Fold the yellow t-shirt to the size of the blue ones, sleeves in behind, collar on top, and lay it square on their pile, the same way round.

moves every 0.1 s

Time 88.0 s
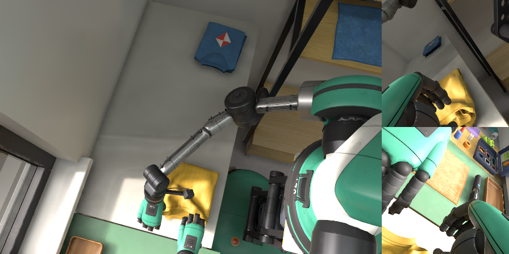C571 R471777268502600509474509404028t515525624i521568625m504568625r488569622l472571609e537717342 L503777258506597525475526407028t515475624i521432626m504432625r488431622l473430610e552726169

R500496501
L500500500
L500500500
hold
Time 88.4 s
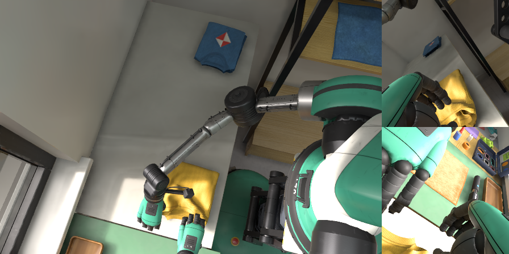C571 R471777268502600509474509404028t515525624i521568625m504568625r488569622l472571609e537717342 L503777257506596526475526407028t515475624i521432626m504432625r488431622l473430610e552725169

R501499500499500499500
R504499500497499498500 L500500500499500500500
R507498500495498497500e507508502
R509497500492498497500e511513502
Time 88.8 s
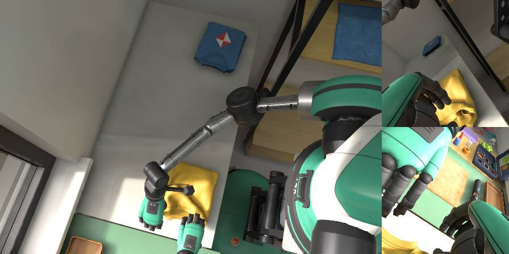C571 R473776268505600503477504403028t515525624i521568625m504568625r488569622l472571609e539719343 L503777257506597525475526407028t515475624i521432626m504432625r488431622l473430610e551725169

R511497503489497496500e515517503
R512496507487497495500e519520503
R513496511485497496500e523523503
R514496518483498497500e527523504
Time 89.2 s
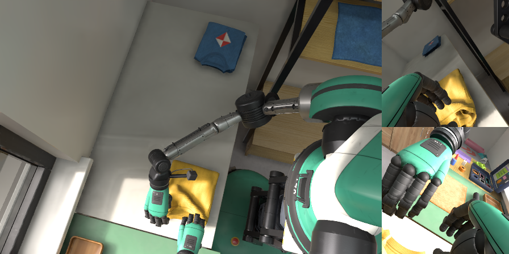C571 R479774270511598482481484403028t515525624i521568625m504568625r488569622l472571609e547727344 L503777257507597525475526407028t515475624i521432626m504432625r488431622l473430610e551725169

R514498526482499498500e531523505
R514500534482500500500e533523504
R516503542482501502500e536523504
R518506548483502504500e538520504
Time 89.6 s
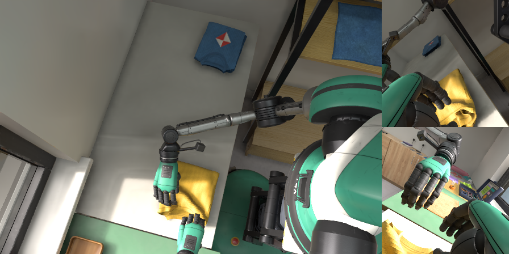C571 R485774285509589456481458411028t515525624i521568625m504568625r488569622l472571609e561738346 L503777257507597525475526407028t515475624i521432626m504432625r488431622l473430610e551725169

R521509552486504506500e539517504
R524510554488505507500e539513504
R526511553490505507500e537510504
R527511550493505507500e533508503
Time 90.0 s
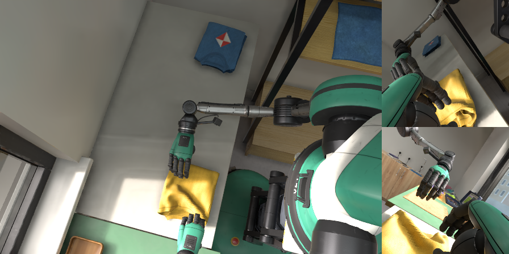C571 R495777307496580441480441422028t515525624i521568625m504568625r488569622l472571609e579744348 L503777257506597525475526407028t515475624i521432626m504432625r488431622l473430610e551725169

R527510546496505507500e530506503
R524507539497505506500e526503502
R520505530498504505500e520501502
R515504521499502503500e513500502
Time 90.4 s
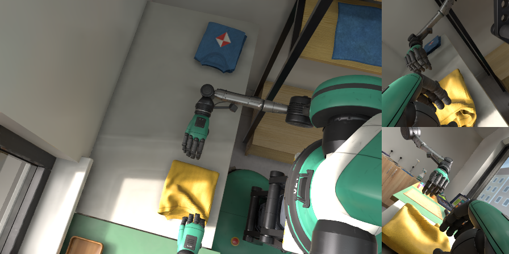C571 R505780323484577438480436426028t515525624i521568625m504568625r488569622l472571609e591745348 L503777257506597525475526407028t515475624i521432626m504432625r488431622l473430610e551725169

R508502512500501502500e507500501
R503501505
hold
hold
hold
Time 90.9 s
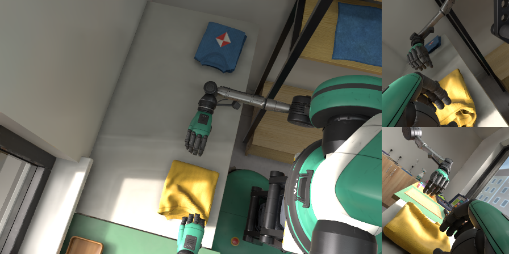C571 R506781325483577438480436426028t515525624i521568625m504568625r488569622l472571609e593745349 L503777257506597525475526407028t515475624i521432626m504432625r488431622l473430610e551725169

R500501499t500497500i500503500m500503500r500503500l500503500 L498497499500496500500
R500502498t500491500i500508500m500509500r500509500l500508500 L495494498499492500500
R499502497t500492500i500508500 L493493497499490500500
R499503497500501500500l500505500 L492493497499489500500
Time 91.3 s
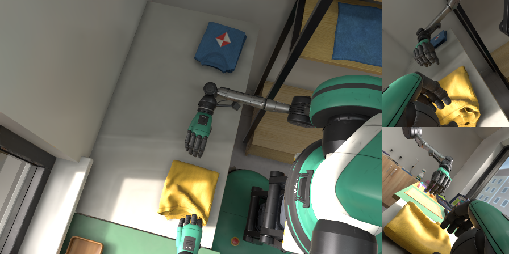C571 R506781324483577438480436426042t515519624i521575625m504576625r488576622l472577609e592746348 L501775257504597524485525404028t515475624i521432626m504432625r488431622l473430610e553724167

R499503497 L491492497498487500500
R500503497 L491492497498486500500
R500504497 L491492497498486500500
R499504497500501500500 L491492496498485500500
